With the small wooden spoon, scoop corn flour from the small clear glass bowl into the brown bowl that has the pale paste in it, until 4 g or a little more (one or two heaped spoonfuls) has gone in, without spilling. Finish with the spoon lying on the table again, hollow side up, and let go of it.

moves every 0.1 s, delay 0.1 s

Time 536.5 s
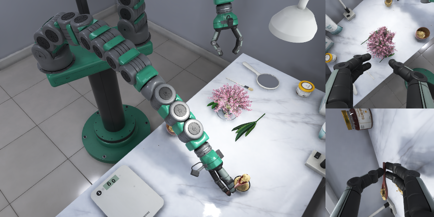C550 R562707333558542430487589543000t500501640i512518647m488518647e480651422 L569658458519586453402517493039t500529645i512473647m488473647e508564512

hold
hold
hold
hold
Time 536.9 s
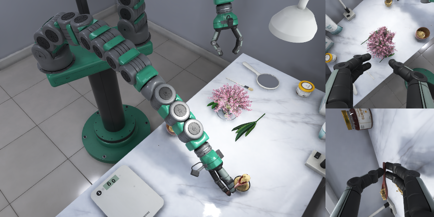C550 R562707334558542430487589543000t500501640i512518647m488518647e480651422 L569658458519586453402517493039t500529645i512473647m488473647e508564512

hold
hold
hold
hold
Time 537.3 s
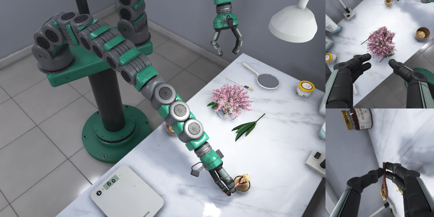C550 R562707333558542430487589543000t500501640i512518647m488518647e480651422 L569658458519586453402517493039t500529645i512473647m488473647e508564512

hold
hold
hold
hold
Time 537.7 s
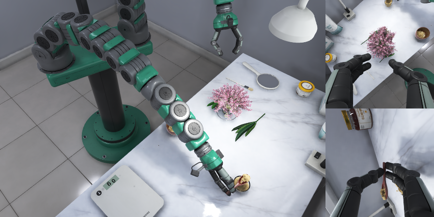C550 R562707334558542430487589543000t500501640i512518647m488518647e480651422 L569659458519586453402517493039t500529645i512473647m488473647e508564512

hold
hold
hold
hold
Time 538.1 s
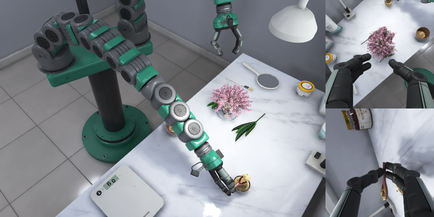C550 R562707333558542430487589543000t500501640i512518647m488518647e480651422 L569658458519586453402517493039t500529645i512473647m488473647e508564512

hold
hold
hold
hold
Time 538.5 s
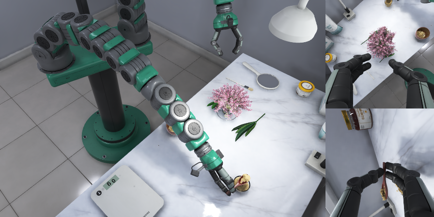C550 R562707333558542430487589543000t500501640i512518647m488518647e480651422 L569658458519586453402517493039t500529645i512473647m488473647e508564512

hold
hold
hold
hold
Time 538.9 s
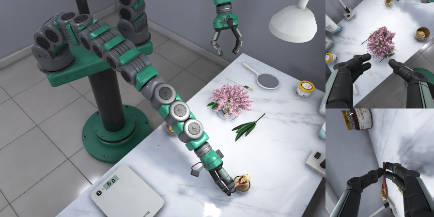C550 R562707333558542430487589543000t500501640i512518647m488518647e480651422 L569658458519586453402517493039t500529645i512473647m488473647e508564512

hold
hold
hold
hold
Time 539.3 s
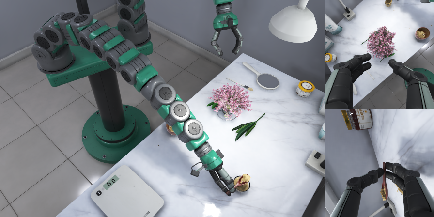C550 R562707333558542430487589543000t500501640i512518647m488518647e480651422 L569658458519586453402517493039t500529645i512473647m488473647e508564512

R499499502
R497498504500501500500
R494498507
R492498510500502500500
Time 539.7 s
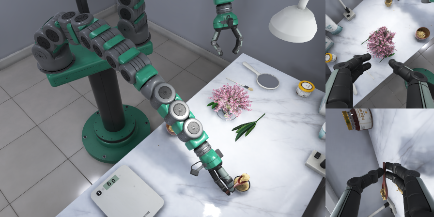C550 R561706334557542430487589543000t500501640i512518647m488518647e480650423 L569659458519586453402517493039t500529645i512473647m488473647e508564512

R489498513500502500500
R486497516500502500500
R483497518500503500500
R481497521500504500500
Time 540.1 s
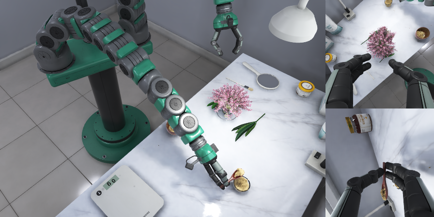C550 R556705339556542429488589544000t500501640i512518647m488518647e477649430 L569658458518586453402517493039t500529645i512473647m488473647e508564512

R479497524500505500500
R477498525500505500500e485494528
R480502519501505501500e485487511
R488501512500503501500e488482496
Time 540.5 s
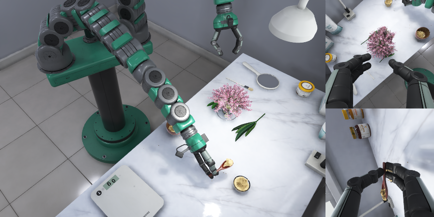C550 R547704349552542426491589545000t500501640i512518647m488518647e471648442 L569658458518586453402517493039t500529645i512473647m488473647e508564512

R494495508499502500500e490482492
R495496508e491487495 L500500500
R494497508500502500500e491489496
R492501508e491490495
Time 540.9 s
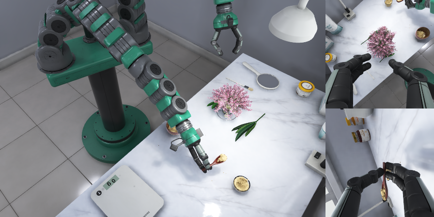C550 R543703353550542424492589544000t500501640i512518647m488518647e467642442 L569658458518586453402517493039t500529645i512473647m488473647e508564512

R488500512500503500500e486487492 L500500500
R483499520501504500500e480482489
R478500525501504501500e478481488
R476499527500505501500e482481490
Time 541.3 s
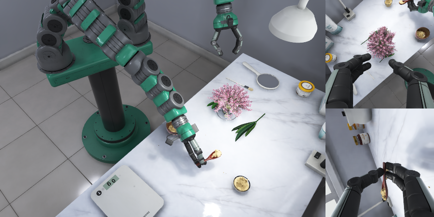C550 R538704359546542422494589545000t500501640i512518647m488518647e461637439 L569658458518586453402517493039t500529645i512473647m488473647e508564512

R476500527500505500500e488481494
R475500527500505500500e492483498
R474502526501505501500e494486503
R475502526501506501500e495489507
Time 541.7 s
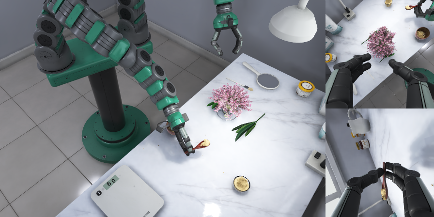C550 R526703372541541419498590545000t500501640i512518647m488518647e453628436 L569658458518586453402517493039t500529645i512473647m488473647e508564512

R475501526500506501500e496491509
R475501527500506501500
R475501527501506501500
R475502527501506501500
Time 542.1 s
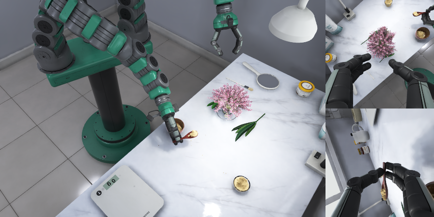C550 R517702382535542416501589545000t500501640i512518647m488518647e451625438 L569658458518586453402517493039t500529645i512473647m488473647e508564512

R476502525500506501500
R478502524500505501500e498498511
R481502522500505501500e502496512
R483502518500504501500e503496512
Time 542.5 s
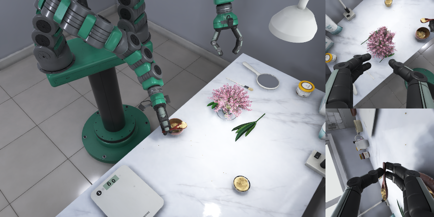C550 R507702393529542414503589545000t500501640i512518647m488518647e447625442 L569658458518586453402517493039t500529645i512473647m488473647e508564512

R485502516500504501500e503496510
R488502513500503501500
R492501509500503501500
R494500506
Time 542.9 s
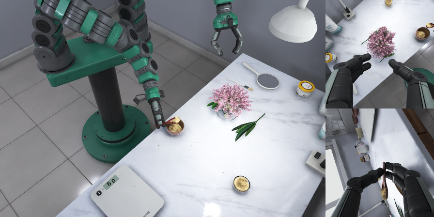C550 R500703400525542413505589545000t500501640i512518647m488518647e448623446 L569658458518586453402517493039t500529645i512473647m488473647e508564512

R496500503
R498500501
hold
hold
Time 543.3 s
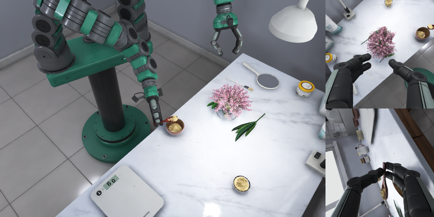C550 R499703402523542412505589544000t500501640i512518647m488518647e447623446 L569658458519586453402517493039t500529645i512473647m488473647e508564512

hold
hold
hold
hold
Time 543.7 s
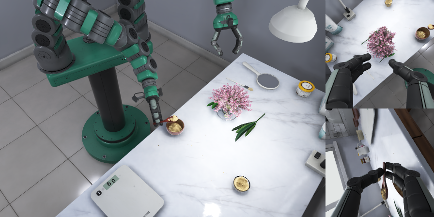C550 R499703402523542412505589544000t500501640i512518647m488518647e447623446 L569658458519586453402517493039t500529645i512473647m488473647e508564512

R500500500500499502500
R500500499499498504500
R500500498498497507500
R501499497497495510500
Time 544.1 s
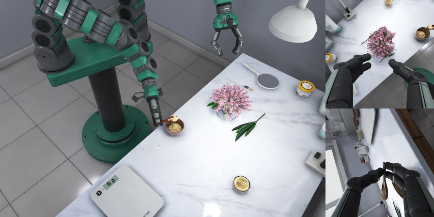C550 R499703402523542412502590544000t500501640i512518647m488518647e448623447 L569658458519586453402517493039t500529645i512473647m488473647e508564512

R502498496497494513500
R502499495496493516500
R503500495496492517500
R504500496496492516500e512492509
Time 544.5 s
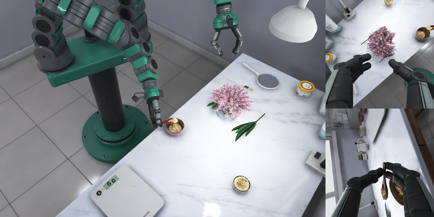C550 R499702400523542412482590539000t500501640i512518647m488518647e450620448 L569658458519586453402517493039t500529645i512473647m488473647e508564512

R504500497495492516500
R504501498495492516500
R505502498495493515500
R506501498495493515500
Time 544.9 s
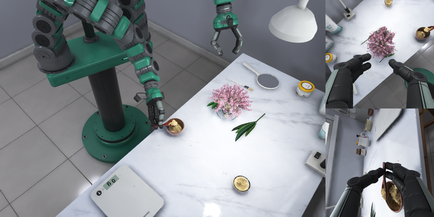C550 R501703398523541412456585529000t500501640i512518647m488518647e455618452 L569658458519586453402517493039t500529645i512473647m488473647e508564512

R506501499495493514500
R505500499495494513500
R505499499495495512500
R506498500495494512500
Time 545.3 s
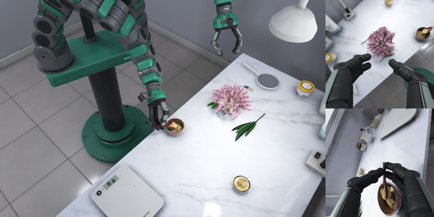C550 R503703398523539411437576517000t500501640i512518647m488518647e460618456 L569658458519586453402517493039t500529645i512473647m488473647e508564512

R506498500495495512500
R506498500495495512500
R506498501495495511500
R506497501496496510500
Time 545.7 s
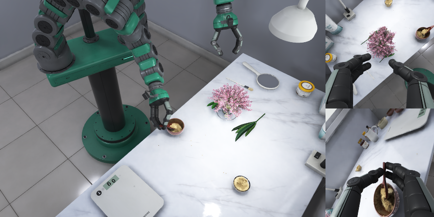C550 R506702398523537410424564507000t500501640i512518647m488518647e464618460 L569658458519586453402517493039t500529645i512473647m488473647e508564512

R507496501496496510500
R506496501495496510500e509500512
R505497502495496510500e509501512
R506497502495496509500e507501511
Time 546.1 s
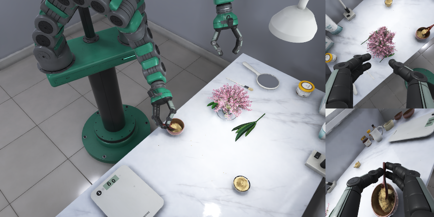C550 R508701398523534409415552498000t500501640i512518647m488518647e467618464 L569658458519586453402517493039t500529645i512473647m488473647e508564512

R506496501495496509500
R505496502495496510500
R505497502495497511500
R506497502495497511500
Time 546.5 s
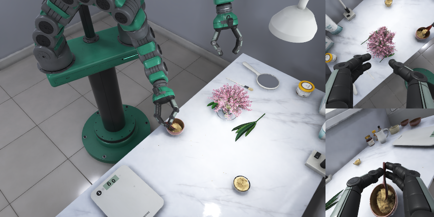C550 R511699399524531408409539489000t500501640i512518647m488518647e470619469 L569658458519586453402517493039t500529645i512473647m488473647e508564512

R506497503494496511500
R506497503494496512500
R506497503493496513500
R507497504493496513500
